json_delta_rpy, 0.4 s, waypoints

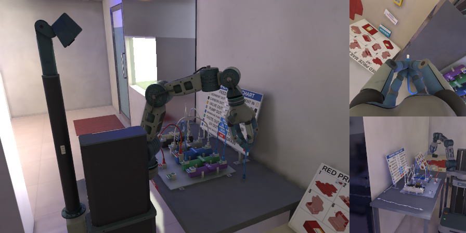R -271 -477 319, -19 -21 -96, 98 -14 -17, 4, tips 0 -9 159, 10 0 159, 0 13 158, -13 0 158. Base. Camera -972 126 728, 87 -38 -32, -40 -91 -2

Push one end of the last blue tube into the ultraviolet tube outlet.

{"arm": {"position": {"x": 91.2, "y": 15.2, "z": -14.6}, "rotation": {"roll": -5.3, "pitch": -14.0, "yaw": -25.7}, "grip": 0.00, "thumb": {"thumb_x": 0.0, "thumb_y": 8.2, "thumb_z": -4.2}, "index": {"index_x": -11.2, "index_y": 0.0, "index_z": -6.1}, "middle": {"middle_x": 0.0, "middle_y": -9.4, "middle_z": -4.5}, "ring": {"ring_x": 9.4, "ring_y": 0.0, "ring_z": -4.5}}, "base": {"forward": -0.5, "left": 0.0, "turn_left": 0.0}}
